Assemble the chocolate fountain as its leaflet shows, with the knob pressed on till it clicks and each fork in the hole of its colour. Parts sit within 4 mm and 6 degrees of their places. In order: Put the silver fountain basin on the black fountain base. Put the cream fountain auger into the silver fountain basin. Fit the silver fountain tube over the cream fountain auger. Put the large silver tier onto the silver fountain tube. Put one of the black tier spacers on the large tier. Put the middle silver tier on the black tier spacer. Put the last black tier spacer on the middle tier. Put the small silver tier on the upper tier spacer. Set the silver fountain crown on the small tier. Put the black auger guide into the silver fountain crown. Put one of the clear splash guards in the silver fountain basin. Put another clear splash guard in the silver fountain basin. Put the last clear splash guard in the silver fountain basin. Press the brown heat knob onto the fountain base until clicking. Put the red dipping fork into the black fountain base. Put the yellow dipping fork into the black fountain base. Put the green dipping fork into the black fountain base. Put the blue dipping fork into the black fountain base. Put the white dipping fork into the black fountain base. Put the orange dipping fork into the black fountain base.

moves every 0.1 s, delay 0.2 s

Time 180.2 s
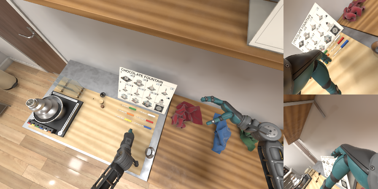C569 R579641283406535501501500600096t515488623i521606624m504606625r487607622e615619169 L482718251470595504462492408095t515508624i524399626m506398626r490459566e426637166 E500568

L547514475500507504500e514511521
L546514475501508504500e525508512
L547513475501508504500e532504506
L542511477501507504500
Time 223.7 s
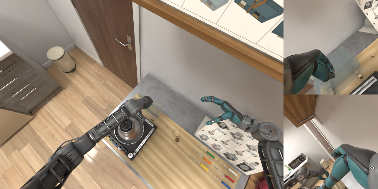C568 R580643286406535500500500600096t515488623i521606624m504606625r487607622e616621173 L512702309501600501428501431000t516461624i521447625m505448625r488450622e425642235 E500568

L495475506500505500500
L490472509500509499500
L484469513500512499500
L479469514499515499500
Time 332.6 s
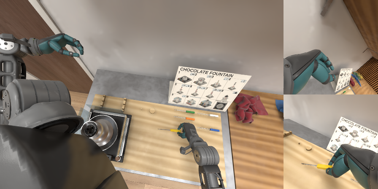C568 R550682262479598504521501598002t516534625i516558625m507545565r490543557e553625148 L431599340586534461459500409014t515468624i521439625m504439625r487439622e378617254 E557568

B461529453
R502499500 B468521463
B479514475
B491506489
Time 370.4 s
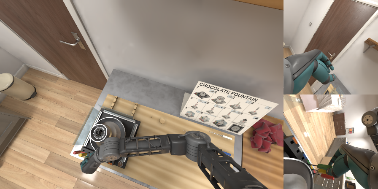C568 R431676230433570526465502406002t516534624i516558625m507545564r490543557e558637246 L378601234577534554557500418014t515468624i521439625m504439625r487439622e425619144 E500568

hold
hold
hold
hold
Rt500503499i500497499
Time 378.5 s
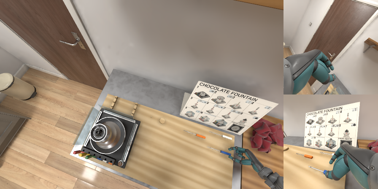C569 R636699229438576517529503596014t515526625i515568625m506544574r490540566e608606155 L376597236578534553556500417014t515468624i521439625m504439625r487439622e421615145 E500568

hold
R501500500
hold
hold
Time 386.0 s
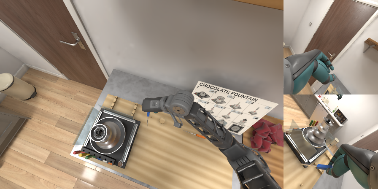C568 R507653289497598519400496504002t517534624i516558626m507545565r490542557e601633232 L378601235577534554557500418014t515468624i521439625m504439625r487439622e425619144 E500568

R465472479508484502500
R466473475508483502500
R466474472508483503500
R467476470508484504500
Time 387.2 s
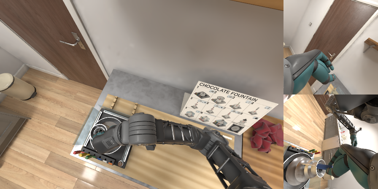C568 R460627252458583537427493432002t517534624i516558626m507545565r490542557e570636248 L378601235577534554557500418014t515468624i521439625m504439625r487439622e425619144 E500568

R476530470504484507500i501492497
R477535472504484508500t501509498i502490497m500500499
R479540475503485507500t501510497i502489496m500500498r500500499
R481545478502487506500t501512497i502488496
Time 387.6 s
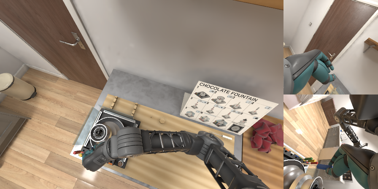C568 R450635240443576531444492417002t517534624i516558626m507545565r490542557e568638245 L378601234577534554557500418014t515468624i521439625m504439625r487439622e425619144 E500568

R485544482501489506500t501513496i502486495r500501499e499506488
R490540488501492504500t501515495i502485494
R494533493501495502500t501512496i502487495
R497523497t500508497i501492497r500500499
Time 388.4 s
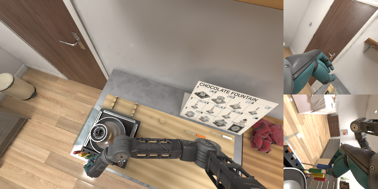C568 R440664228428567520466492406002t517534624i516557625m507545563r490543556e568641238 L378601234577534554557500418014t515468624i521439625m504439625r487439622e425619144 E500568

hold
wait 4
R500500500501499499500
R500501500502498498500
R500501500503497497500
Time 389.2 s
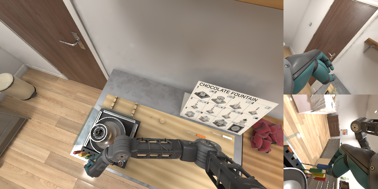C568 R440665228428567520466492406002t517534624i516558626m507545564r490542557e568641238 L378601234577534554557500418014t515468624i521439625m504439625r487439622e425619144 E500568

R500501500505496497500
R500502500504497498500
R500503500
R500503500
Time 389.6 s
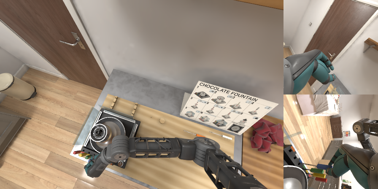C568 R440665228430568520470498405002t517534624i516558626m507545564r490542557e567640241 L378601234577534554557500418014t515468624i521439625m504439625r487439622e425619144 E500568

hold
hold
hold
hold
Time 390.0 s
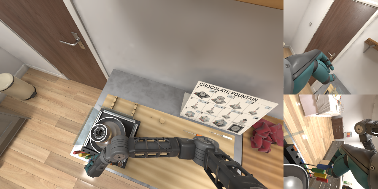C568 R440666228430569520471499404002t517534624i516558626m507545564r490542557e566640241 L378601234577534554557500418014t515468624i521439625m504439625r487439622e425619144 E500568

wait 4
R500501500
hold
R500502500
R500503500
R500504500
R500504500
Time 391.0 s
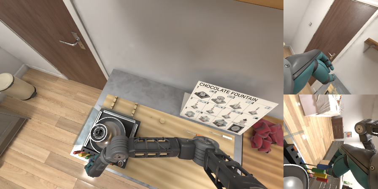C568 R440667228430569520471499404002t517534624i516558626m507545564r490542557e566640241 L378601234577534554557500418014t515468624i521439625m504439625r487439622e425619144 E500568

R500502500500499500500
hold
hold
hold
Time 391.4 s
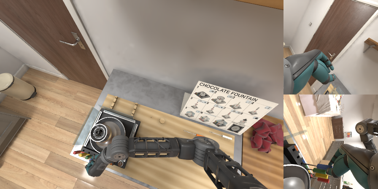C568 R440668228430569520472499404002t517534624i516558626m507545564r490542557e566640241 L378601234577534554557500418014t515468624i521439625m504439625r487439622e425619144 E500568

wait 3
R500502500500501500500
R500505500
R500510499500501500500
R500513499
R499514498501501500500
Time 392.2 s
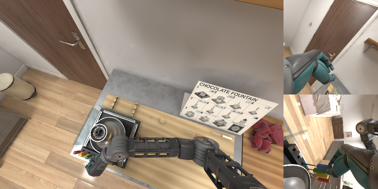C568 R440669228430569520471499404002t517534624i516558626m507545564r490542557e566640241 L378601234577534554557500418014t515468624i521439625m504439625r487439622e425619144 E500568

R499513497
R499511498
R500508499
hold
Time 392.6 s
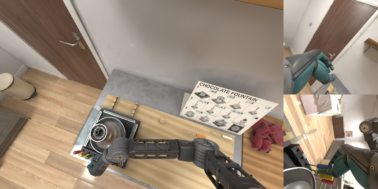C568 R440675227431569522470500405002t517534624i516558626m507545564r490542557e567641239 L378601234577534554557500418014t515468624i521439625m504439625r487439622e425619144 E500568

R500501500
hold
hold
hold
Rt501503499i501496499
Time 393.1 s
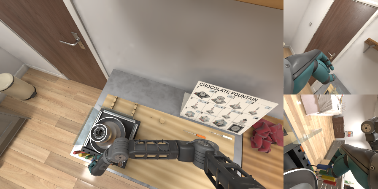C568 R440677227430569522470500405002t516534624i516558626m507545564r490542557e567641238 L378601234577534554557500418014t515468624i521439625m504439625r487439622e425619144 E500568

Rt501500500i500499500
Rt500498500i500502500
Rt500496500i499504500
Rt499494500i499508500m500500502r500499502
Ri499507500m500499505r500499505
Rt499498500i500504500m500500504r500499505
Rm500501504r500499506
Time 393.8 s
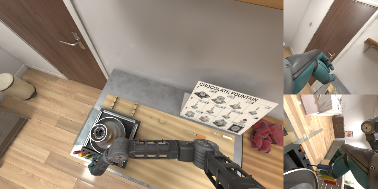C568 R440677227431569522470500405008t516530624i515562626m507545565r490542557e567641238 L378601234577534554557500418014t515468624i521439625m504439625r487439622e425619144 E500568

Rm499501503
Rr500499503
Rm500500502
Rm500500502r500500501
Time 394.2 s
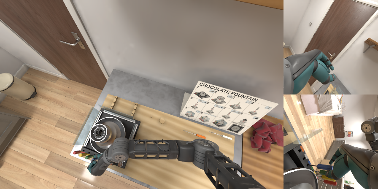C568 R440677227431569522470500405012t515528625i515566626m506545571r490540565e567641238 L378601234577534554557500418014t515468624i521439625m504439625r487439622e425619144 E500568

hold
R500496500t500498500i500501500
R500490500m500499501
R501480500
R501469501m500499501
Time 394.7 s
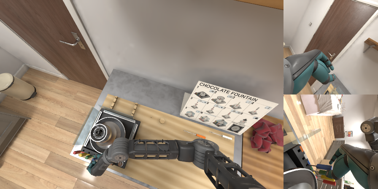C568 R440675227431569522470500405014t515527625i516567626m506545573r490540566e567641239 L378601234577534554557500418014t515468624i521439625m504439625r487439622e425619144 E500568

R503459504500502499500e498497506
R505452508500504498500m500500501e497496507
R510451512499506497500e499495510
R515454520499509496500e502494512
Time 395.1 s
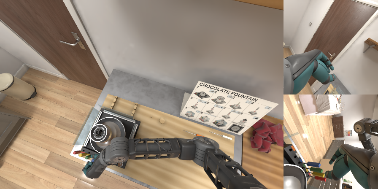C568 R441661228431569523468500405014t515526624i516567626m506544574r490540566e566640241 L378601235577534554557500418014t515468624i521439625m504439625r487439622e425619144 E500568

R520461527498513495500e506494511
R524469532497515494500e510494509
R526478535497517494500e513495506
R527486536496517494500e515496504
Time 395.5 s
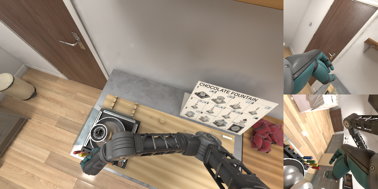C568 R448642238440574531454500411014t515526624i516567626m506544574r490540566e567637245 L378601234577534554557500418014t515468624i521439625m504439625r487439622e425619144 E500568

R528494535496517494500
R528499535495518494500
R528502534495518495500
R528505533495517495500
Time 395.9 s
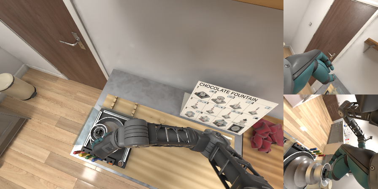C568 R460637254456581539433500426014t515526624i516567626m506544574r490540566e574635247 L378601234577534554557500418014t515468624i521439625m504439625r487439622e425619144 E500568

R529508533494517495500
R530510532494517496500
R532513531494517496500
R533514530493517497500e520500488
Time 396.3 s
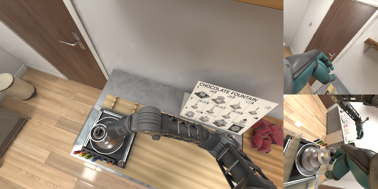C568 R476640271475588541414500449014t515526624i516567626m506544574r490540566e585634246 L377601235577534554557500418014t515468624i521439625m504439625r487439622e425619144 E500568

R533516528493517497500
R534518526493517497500
R536519526493518498500
R537520524493518498500
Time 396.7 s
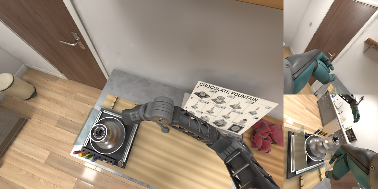C568 R491648283489593536404499472014t515526624i516567626m506544574r490540566e594633240 L377601234577534554557500418014t515468624i521439625m504439625r487439622e425619144 E500568

R538521521493517499500
R539522519493517499500
R541523517493517500500
R542522514493517500500
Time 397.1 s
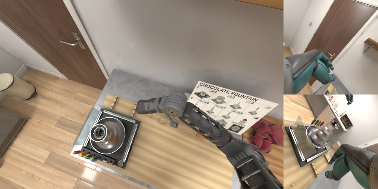C568 R506656291498596528400499495014t515526624i516567626m506544574r490540566e601632235 L378601234577534554557500418014t515468624i521439625m504439625r487439622e425619144 E500568

R543522511492517500500
R544522509492517501500
R545520506493517502500e519492474
R546519502493517502500
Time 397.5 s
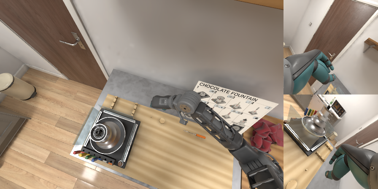C568 R525665296504599516402500521014t515526624i516567626m506544574r490540566e610629227 L378601234577534554557500418014t515468624i521439625m504439625r487439622e425619144 E500568

R546518499493517502500
R547517498493517503500
R547515494494517503500
R547514491494517503500
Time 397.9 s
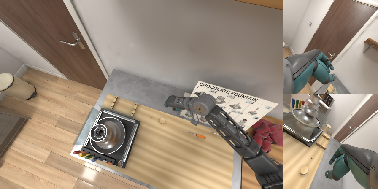C568 R545674297503600505411500545014t515526624i516567626m506544574r490540566e619624216 L378601234577534554557500418014t515468624i521439625m504439625r487439622e425619144 E500568

R547514489494517504500
R548513488494517505500
R548512486494517505500
R548512485494517505500
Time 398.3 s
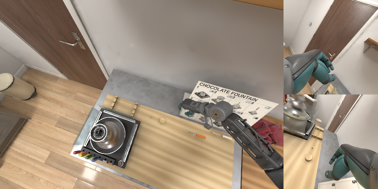C568 R566680292497600496426500567014t515526624i516567626m506544574r490540566e628615204 L378601234577534554557500418014t515468624i521439625m504439625r487439622e425619144 E500568

R546512483495517505500e508479474
R546512482496517506500
R545513480496517506500
R545513480496517506500
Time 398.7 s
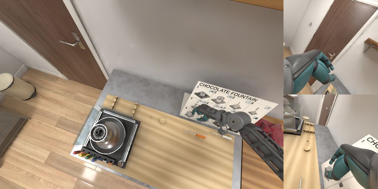C568 R586685285487599490445501584014t515526624i516567626m506544574r490540566e633605194 L378601234577534554557500418014t515468624i521439625m504439625r487439622e425619144 E500568

R544512480496517506500
R544512480497517507500
R543513479498517507500
R542513479498517506500
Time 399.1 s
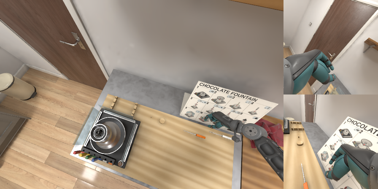C568 R608691275472596490472502596014t515526624i516567626m506544574r490540566e630603178 L378601234577534554557500418014t515468624i521439625m504439625r487439622e425619144 E500568

R541513479499517506500
R541513478499517507500
R540514477500518507500
R539513478500518507500e487511490
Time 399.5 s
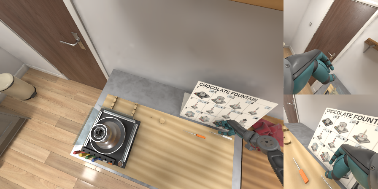C568 R626696266461592497498502600014t515526624i516567626m506544574r490540566e623608169 L378601234577534554557500418014t515468624i521439625m504439625r487439622e425619144 E500568

R536512479500516506500e490509494
R532511481501514505500e490509496
R525509485501511504500
R516506489501508503500
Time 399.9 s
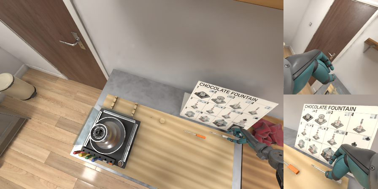C568 R640700258454588507519503598014t515526624i516567626m506544574r490540566e619611167 L378601234577534554557500418014t515468624i521439625m504439625r487439622e425619144 E500568

R509503494501505502500
R504502498
hold
hold
